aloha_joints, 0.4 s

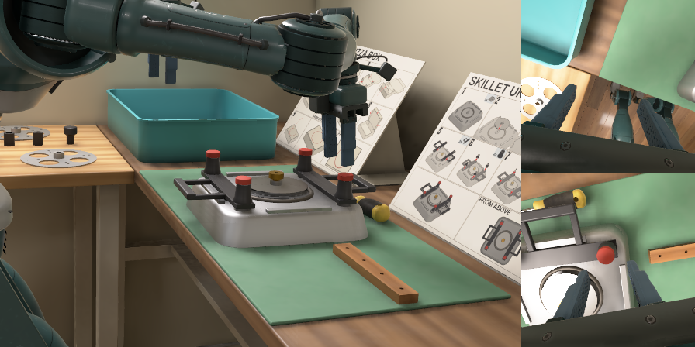R joints 80 37 -80 91 -103 90 -121, 526 -173 945, 11 -1 -99, -10 -100 -1, 49. L joints 104 67 -98 116 -83 92 -132, 401 296 1011, 1 0 -100, 0 -100 0, 80. Torso joints 400. Base. Camera -225 -1227 1241, 48 84 -25, 87 -48 6
[1.813, 1.172, -1.709, 2.017, -1.452, 1.601, -2.300, 0.73, 1.400, 0.647, -1.403, 1.590, -1.801, 1.572, -2.120, 0.45, 0.400, 0.000, 0.000, 0.000]

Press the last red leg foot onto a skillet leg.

[1.813, 1.172, -1.709, 2.018, -1.452, 1.601, -2.300, 0.73, 1.464, 0.827, -1.332, 2.019, -1.730, 1.643, -2.075, 0.73, 0.400, 0.000, 0.000, 0.000]
